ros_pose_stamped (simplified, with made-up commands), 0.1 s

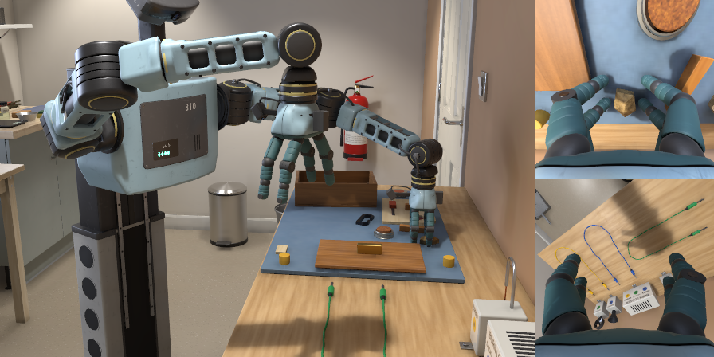R 552 -141 1135, 0 0 -100, 0 100 0, 112, tips 19 -66 131, 19 66 131, -19 66 131, -19 -66 131. L 487 487 847, 1 0 -100, -48 88 -1, 41, tips 19 29 131, 19 -29 131, -19 -28 131, -19 28 131. Base. Camera 1113 -918 1393, -61 75 -25, 78 62 -1
right_pose: {position: {x: 0.5517, y: -0.1408, z: 1.1349}, orientation: {x: -0.001, y: -1.000, z: 0.001, w: 0.000}}
right_gripper: {position: 0.1117}
right_thumb: {thumb_x: 0.0186, thumb_y: -0.0658, thumb_z: 0.1312}
right_index: {index_x: 0.0186, index_y: 0.0657, index_z: 0.1312}
right_middle: {middle_x: -0.0186, middle_y: 0.0657, middle_z: 0.1312}
right_ring: {ring_x: -0.0186, ring_y: -0.0657, ring_z: 0.1312}
left_pose: {position: {x: 0.4873, y: 0.4869, z: 0.8471}, orientation: {x: -0.247, y: 0.969, z: -0.003, w: 0.002}}
left_gripper: {position: 0.0413}
left_thumb: {thumb_x: 0.0189, thumb_y: 0.0289, thumb_z: 0.1312}
left_index: {index_x: 0.0186, index_y: -0.0286, index_z: 0.1309}
left_middle: {middle_x: -0.0186, middle_y: -0.0284, middle_z: 0.1309}
left_ring: {ring_x: -0.0186, ring_y: 0.0283, ring_z: 0.1308}
base: {forward: 0.0000, left: 0.0000, turn_left: 0.000}

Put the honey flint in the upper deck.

right_pose: {position: {x: 0.5518, y: -0.1409, z: 1.1349}, orientation: {x: -0.001, y: -1.000, z: 0.000, w: 0.000}}
left_pose: {position: {x: 0.4877, y: 0.4871, z: 0.8469}, orientation: {x: -0.247, y: 0.969, z: -0.003, w: 0.002}}
left_gripper: {position: 0.0354}
left_thumb: {thumb_x: 0.0189, thumb_y: 0.0238, thumb_z: 0.1311}
left_index: {index_x: 0.0186, index_y: -0.0236, index_z: 0.1309}
left_middle: {middle_x: -0.0186, middle_y: -0.0234, middle_z: 0.1309}
left_ring: {ring_x: -0.0186, ring_y: 0.0233, ring_z: 0.1308}
base: {forward: -0.0002, left: 0.0002, turn_left: 0.000}
